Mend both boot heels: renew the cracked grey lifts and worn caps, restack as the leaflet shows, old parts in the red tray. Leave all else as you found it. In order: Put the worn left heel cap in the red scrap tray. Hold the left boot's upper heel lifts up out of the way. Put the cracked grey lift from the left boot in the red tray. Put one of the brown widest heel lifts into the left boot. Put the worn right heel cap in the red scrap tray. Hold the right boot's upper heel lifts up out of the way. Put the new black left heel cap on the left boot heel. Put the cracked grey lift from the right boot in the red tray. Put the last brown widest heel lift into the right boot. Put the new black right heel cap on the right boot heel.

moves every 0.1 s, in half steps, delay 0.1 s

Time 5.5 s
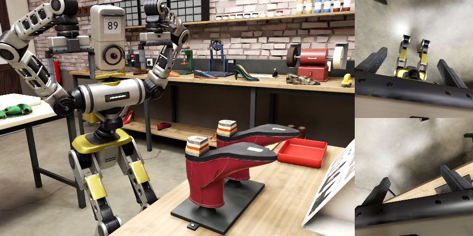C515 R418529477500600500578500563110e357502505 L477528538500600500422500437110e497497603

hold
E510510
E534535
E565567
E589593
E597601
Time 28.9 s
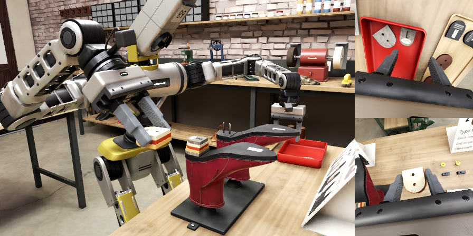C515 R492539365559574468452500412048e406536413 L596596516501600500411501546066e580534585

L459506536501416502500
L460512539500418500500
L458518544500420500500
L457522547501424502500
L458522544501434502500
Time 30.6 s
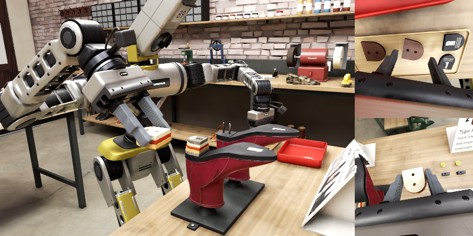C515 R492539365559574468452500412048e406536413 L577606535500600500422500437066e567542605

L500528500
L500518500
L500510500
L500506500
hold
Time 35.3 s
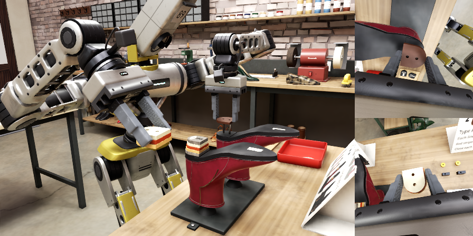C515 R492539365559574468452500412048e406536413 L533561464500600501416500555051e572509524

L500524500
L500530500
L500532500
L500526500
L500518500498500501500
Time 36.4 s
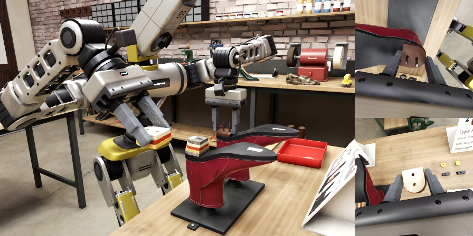C515 R492539365559574468452500412048e406536413 L533570464500600500416500555053e574513523

hold
hold
hold
L500480500e495484502
L500460500
L498450501
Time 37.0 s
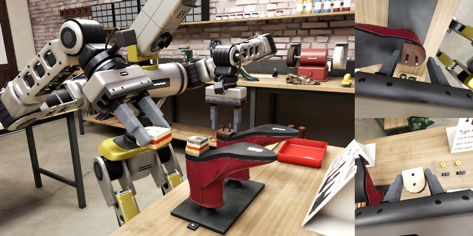C515 R492539365559574468452500412048e406536413 L533568464500600500416500555060e573512524

L497452497
L486462478
L472474456500502500495
L455480432e450486435
L443480414e431486421
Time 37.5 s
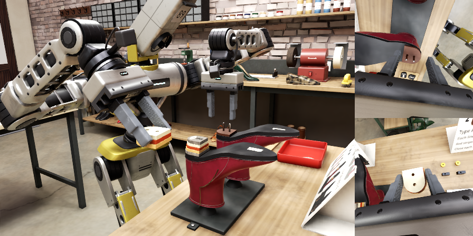C515 R492539365559574468452500412048e406536413 L528557457500600500417500555055e569507519

L437486405e419496415
L439498405e416508419
L450508415e422516432
L462512429e434518448
L477514451
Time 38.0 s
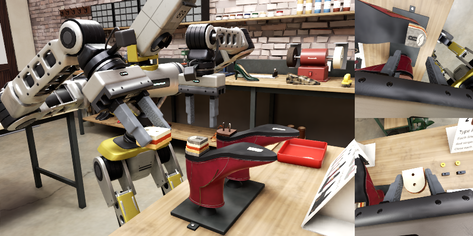C515 R492539365559574468452500412048e406536413 L513556433500600501417499555055e548507498

L488512473
L497508488
hold
L500500500
hold
L500502500
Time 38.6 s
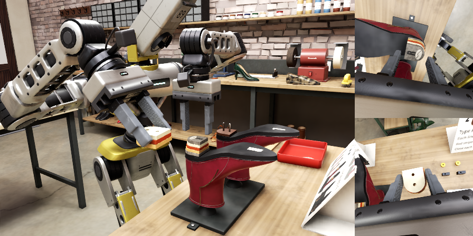C515 R492539365559574468452500412048e406536413 L510558428500600500417500555055e541510493

L497512499
L494522501
L496522502
L498518501
L500512500500498500500
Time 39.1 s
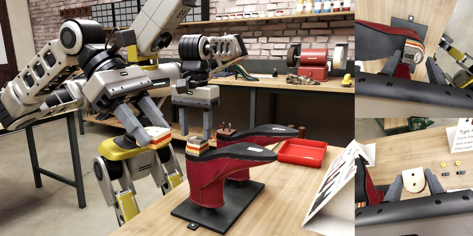C515 R492539365559574468452500412048e406536413 L510562428500600500417500555055e541512493

L500508500
hold
hold
L500500500500500500476
hold
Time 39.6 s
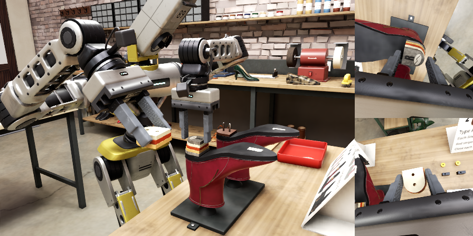C515 R492539365559574468452500412048e406536413 L509563428500600500416500555050e542513492

hold
hold
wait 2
R508502518 L498484501
R517504538 L504470505
R528508564 L520464522500502500500
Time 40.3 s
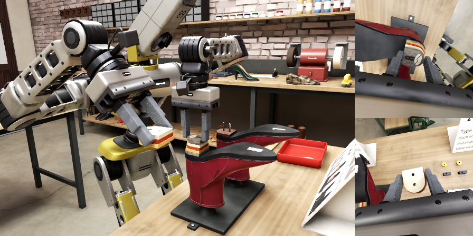C515 R493540367559574468452500412048e406536413 L509561428500600500416500555045e541512492

R540512585500502500500 L542472541e547476538
R548514604 L566474565500504500500e572474560
R548512610502502499500e518492496 L580474583500506500500e586480578
R547512613502502499500 L588478590500506500500e587488589
R547512613500502500500 L589486594502506499500e581496595
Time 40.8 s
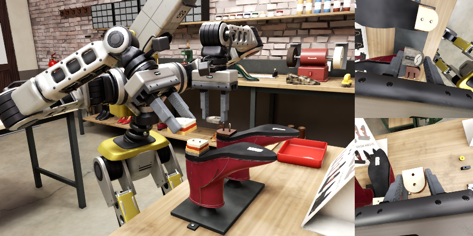C515 R505543393558574467451500413048e408536413 L525554444500600499418501558045e556506505

R545516613500504500500 L590496596502506499500e574506599
R545516613502504499500 L590506596503506501500e567516604
R546520611 L588518597503508501500e559524605
R548522610501504502500 L587528595502508499500e551532606
R548524610 L587542589502508499500e541542604
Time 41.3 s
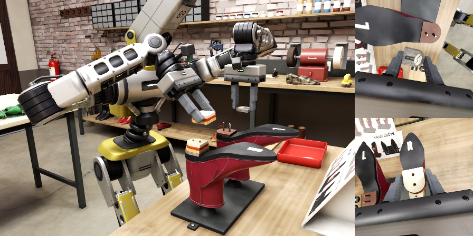C515 R518548424557574465448500415048e424533411 L549555470500600499422500563045e576509533

R550526609500502500500 L585554585502508499500e532548602
R551528606502502499500 L582562582502508499500e522550600
R549526601502502499500 L580566578500506500500e512550593
R542524586 L580570572500506500500e505550585
R535522570 L581572569502508499500e498546580
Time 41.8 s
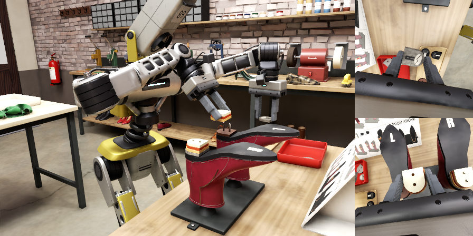C515 R531555453556574464446500416048e453530417 L572571492500600499427500568045e584522561

R525516546500502500500 L582574569502508499500e491540574
R514512527 L584574568499506498500
R505506511 L585570565499504498500
L582566562500504500500
R500500500 L572558556500504500500
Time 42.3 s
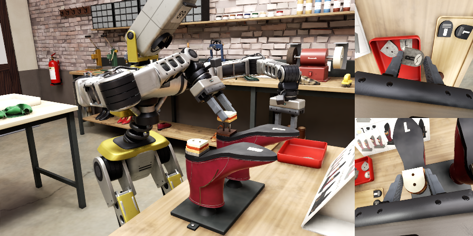C515 R536558462556574463445500417048e465530423 L595591511500600500431500573045e581533581

L561548545499504498500
L543532529
L525520517502502499500
L510510509
hold
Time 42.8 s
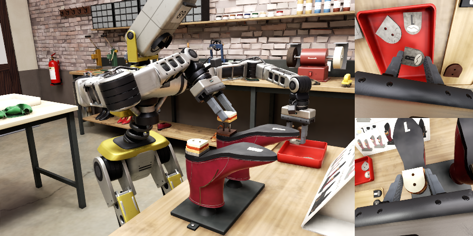C515 R536558462556574463445500416048e465530423 L608601520500600500433500575045e579537586

hold
hold
R500504500 L499514498
R499510498 L499532498
R501518497 L500540500
R500522500 L500540500
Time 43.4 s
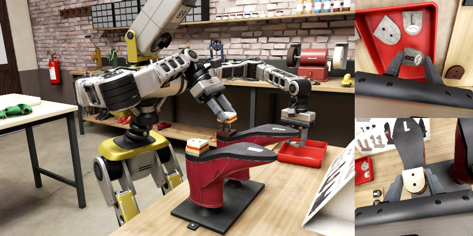C515 R536559462556574463445500417048e465530423 L608605520500600500433500575045e580538585

R501522502 L502532499
R500524500500500500500 L500524500
R500520500 L500514500
R500518500 L500508500
R500514500
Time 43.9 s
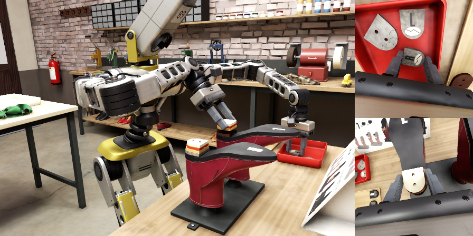C515 R536565461556574463445500416048e465533423 L608612520500600500433500575045e580539584

R500510500 L500502500500500500510
L500500500499500498509
hold
hold
hold
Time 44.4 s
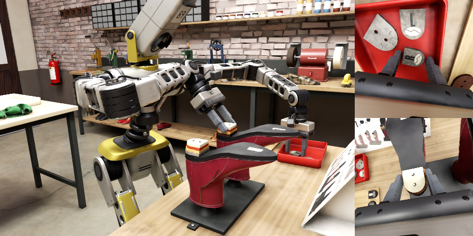C515 R536567461556574463445500417048e465535422 L608613520501600500433501575054e580539584

hold
R500502500500500500513 L500480500
L498460501
R500500500 L496454500499502503500
L488460499499508503500
L468466497497522503500
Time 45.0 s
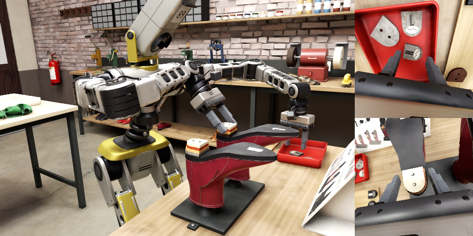C515 R536567461556574463445500417061e465535423 L607605520500600499434500575054e580538586

R500496500 L444474496496538506500
R500482500 L429478496497554508500
R500466500 L420478498496566511500
R497458499 L421484504497572512500
R495456493 L426492511497576514500
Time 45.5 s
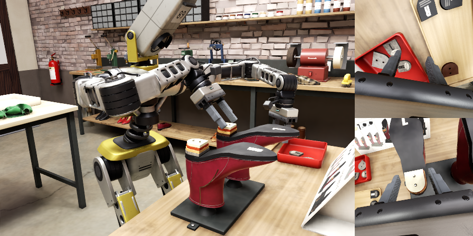C515 R536562461556574463445500417061e465533423 L590598519492600498476500597054e577538590

R482462473502500504500 L425502513500576515500e497496503
R468470451505500507500 L422508512502572514500e500494496
R453472427506500508500 L417512510505570511500e505496487
R443476414507500512500 L414516509505566511500e510500478
R439488406509500516500 L423514508504554509500e511498475
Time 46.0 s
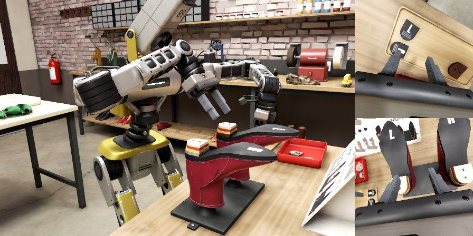C515 R527553449552578466445500416061e454529417 L568600523482598509544500590054e577538590

R440504408509500516500 L435514507505542507500e512498473
R448516422507500512500 L455512502504528505500e512498477
R458522440506500508500 L474510500502516504500e506496484
R472518460504500505500 L487506501e503498492
R483512477502500504500
